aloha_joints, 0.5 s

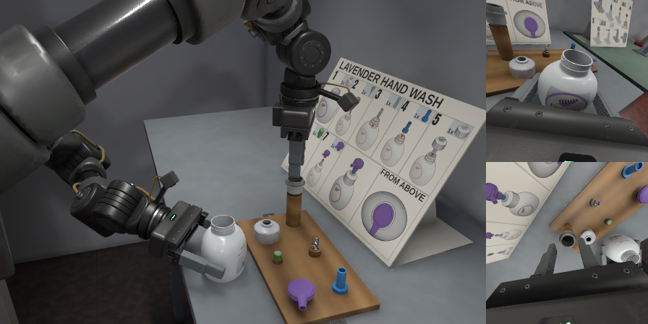R joints 117 1 -132 74 -57 37 -149, 612 -99 141, 0 0 -100, -73 -69 0, 42. L joints 41 13 -94 116 33 -47 -151, 439 -135 38, 63 -74 -26, -76 -65 0, 91. Torso joints 703. Base. Camera 145 -658 500, 48 76 -44, 85 -53 -1
[0.709, 0.231, -1.639, 2.017, 0.572, -0.829, -2.631, 0.83, 2.048, 0.018, -2.303, 1.293, -0.989, 0.650, -2.609, 0.38, 0.703, 0.000, 0.000, 0.000]

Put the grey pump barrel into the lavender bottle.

[0.709, 0.231, -1.639, 2.016, 0.570, -0.830, -2.630, 0.74, 2.010, 0.028, -2.302, 1.314, -0.970, 0.601, -2.592, 0.38, 0.703, 0.000, 0.000, 0.000]
